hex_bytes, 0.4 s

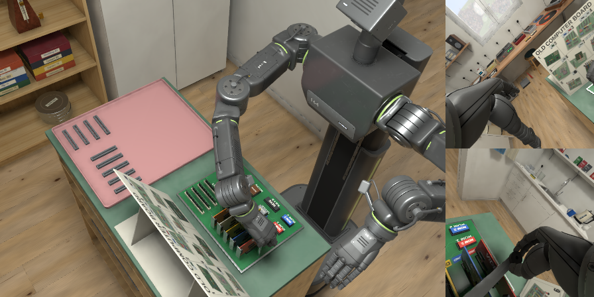R 155 1081 565, 1 100 5, 85 2 -53, 19, tips 12 23 105, 20 55 106, 5 55 105, -8 35 50, -18 34 45. L 288 861 395, 0 100 0, 79 0 61, 81, tips 13 10 103, 18 -89 104, 3 -90 105, -11 -90 102, -24 -88 86. Base. Camera 1202, 3 78 63, 100 -4 0

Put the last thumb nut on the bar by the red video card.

800800800800800800F1A800800800800800800800800800800800800800800800800800800800800800000800800800800800800800800800800800800800800800800800800
